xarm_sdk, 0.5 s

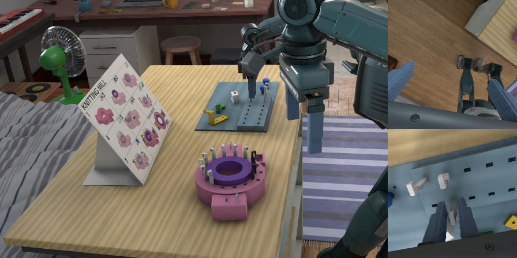R 299 -564 57, 3 -1 -100, 34 94 0, 17. L 387 331 388, 0 0 -100, 0 -100 0, 110. Base. Camera 608 1077 800, -5 -89 -46, -99 11 -10
right.set_servo_cartesian([299.3, -564.0, 56.5, 179.9, 1.8, 160.2])
right.set_gripper_position(133)
left.set_servo_cartesian([387.1, 331.1, 387.6, 180.0, 0.0, 0.0])
left.set_gripper_position(850)
base.move(0.0, 0.0, 0.0)

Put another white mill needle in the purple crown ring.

right.set_servo_cartesian([299.3, -563.9, 66.5, 179.9, 1.8, 160.2])
right.set_gripper_position(41)
base.move(-0.1, 0.0, 0.0)
